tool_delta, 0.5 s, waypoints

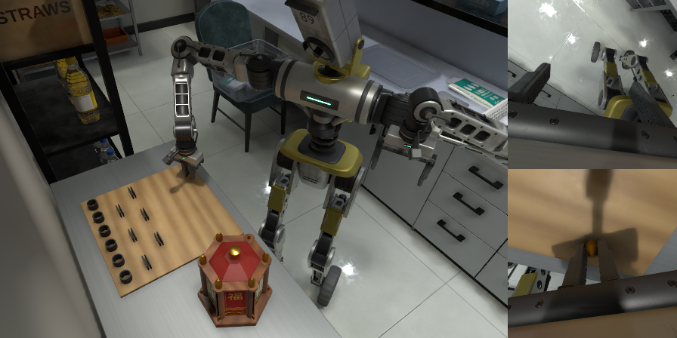R -214 977 987, 0 100 0, -89 0 45, 17. L 391 656 689, 0 100 0, -88 0 48, 110. Base. Camera 1010, 2 69 72, 100 -3 0

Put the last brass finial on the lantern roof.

R580379394500500500483 L500500500 B500500500
